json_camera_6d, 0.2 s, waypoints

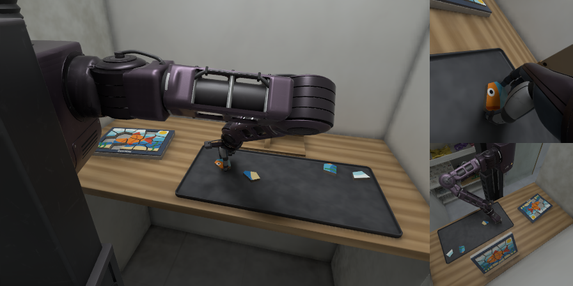R 28 65 824, 0 85 52, -17 -51 84, 34, tips 13 8 105, 13 72 105, 6 37 59, -9 34 53, -17 33 47. Base. Camera 1307, 0 -87 -50
{"arm": {"position": [0.028, 0.065, 0.824], "rotation": [-0.986, 0.084, -0.147, -0.169, -0.513, 0.842], "gripper": 0.034, "thumb": [0.013, 0.008, 0.105], "index": [0.013, 0.072, 0.105], "middle": [0.006, 0.037, 0.059], "ring": [-0.009, 0.034, 0.053], "little": [-0.017, 0.033, 0.047]}, "base": [0.000, 0.000, 0.000]}

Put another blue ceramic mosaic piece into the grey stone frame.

{"arm": {"position": [0.028, 0.065, 0.824], "rotation": [-0.986, 0.084, -0.147, -0.169, -0.513, 0.841], "gripper": 0.019, "thumb": [0.013, 0.019, 0.104], "index": [0.013, 0.061, 0.105], "middle": [0.006, 0.037, 0.056], "ring": [-0.008, 0.034, 0.050], "little": [-0.017, 0.033, 0.045]}, "base": [0.000, 0.000, 0.000]}
